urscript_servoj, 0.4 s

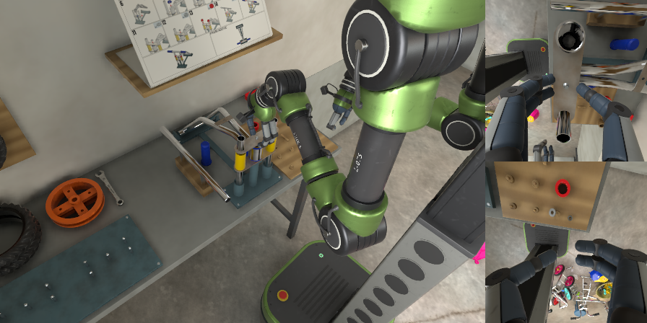R joints 6 -21 118 40 -106 81, 309 -179 143, 0 0 -100, 18 -98 0, 25, tips 0 -22 130, 12 20 131, -12 20 131. L joints -23 -15 128 -11 -75 -166, 395 115 230, -1 3 -100, 99 -12 -1, 31, tips 0 24 145, 12 -24 147, -12 -25 146. Torso joints 795. Base. Camera -62 656 960, 44 -46 -77, -69 -72 4
servoj([0.1117, -0.3731, 2.0577, 0.6913, -1.8440, 1.4224]) # right
rq_move(205) # right
set_thumb([0.000, -0.022, 0.130]) # right
set_index([0.012, 0.020, 0.131]) # right
set_middle([-0.012, 0.020, 0.131]) # right
servoj([-0.3942, -0.2697, 2.2366, -0.1953, -1.3089, -2.8932]) # left
rq_move(192) # left
set_thumb([0.000, 0.024, 0.145]) # left
set_index([0.012, -0.024, 0.147]) # left
set_middle([-0.012, -0.025, 0.146]) # left
set_torso([0.795])
set_base([0.000, 0.000, 0.0000])

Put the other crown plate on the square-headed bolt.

rq_move(206) # right
set_index([0.012, 0.021, 0.131]) # right
servoj([-0.3942, -0.2805, 2.2089, -0.1978, -1.2698, -2.8850]) # left
rq_move(194) # left
set_thumb([0.000, 0.025, 0.146]) # left
set_index([0.012, -0.025, 0.147]) # left
set_middle([-0.012, -0.026, 0.146]) # left
set_base([0.000, 0.000, -0.0002])
